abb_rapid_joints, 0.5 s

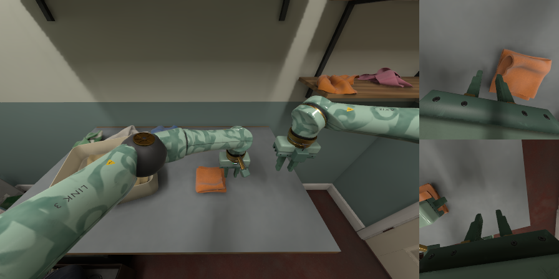R joints 111 52 -110 108 -114 95 30, 466 -261 168, 0 0 -100, -8 -100 0, 31. L joints 90 -14 -108 49 118 -88 91, 518 -90 55, 5 3 -100, -2 100 3, 30. Torso joints 330. Base. Head 0 40. Camera 154 -1 556, 77 0 -64, 0 -100 0
T_ROB_R: MoveAbsJ [110.5,52.3,-109.6,107.9,-113.6,94.6,29.9], vmax, fine, tool0;
T_ROB_R: g_MoveTo 30.5;
T_ROB_L: MoveAbsJ [90.0,-14.2,-107.9,48.8,117.7,-87.6,91.0], vmax, fine, tool0;
T_ROB_L: g_MoveTo 29.9;
Set_torso [330.1];
Set_base [0.0,0.0,0.0];
Set_head [0.1,40.0];

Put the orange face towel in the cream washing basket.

T_ROB_L: MoveAbsJ [97.0,-1.4,-105.6,67.7,121.3,-89.1,95.9], vmax, fine, tool0;
